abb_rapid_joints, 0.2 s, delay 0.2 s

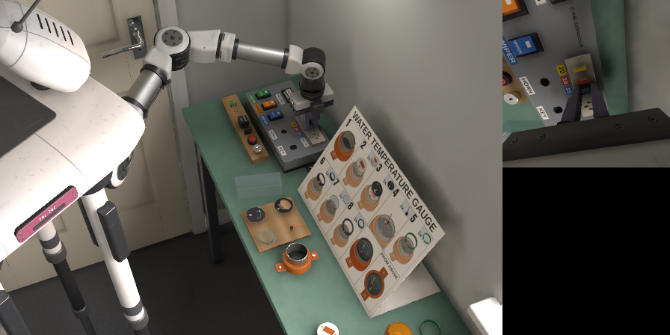R joints -22 101 103 80 77 79 -118, 808 -179 72, 1 0 -100, 88 -48 1, 18. Torso joints 612. Base. Camera -347 -982 1514, 49 44 -76, 64 -77 -3
MoveAbsJ [-21.5,100.5,102.7,80.3,77.4,79.2,-117.5], vmax, fine, tool0;
g_MoveTo 17.6;
Set_torso [612.5];
Set_base [0.0,0.0,0.0];

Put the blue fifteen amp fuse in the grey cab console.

MoveAbsJ [-21.7,100.7,102.5,80.2,76.6,79.7,-117.2], vmax, fine, tool0;
g_MoveTo 32.6;
Set_base [-0.1,0.1,0.0];
